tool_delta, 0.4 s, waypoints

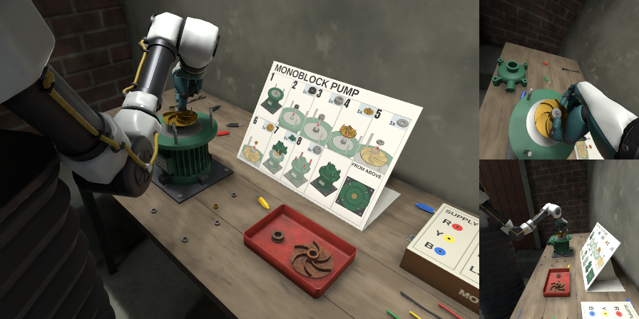R -155 385 797, -17 98 -4, -24 0 97, 15, tips 17 25 106, 17 68 107, 6 44 73, -10 40 65, -21 39 58. Base. Camera 592, -1 57 82, 100 1 0

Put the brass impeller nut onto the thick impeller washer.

R477447483501500492497t500503499i500497500m500500499r500500499l500500501 B500500500
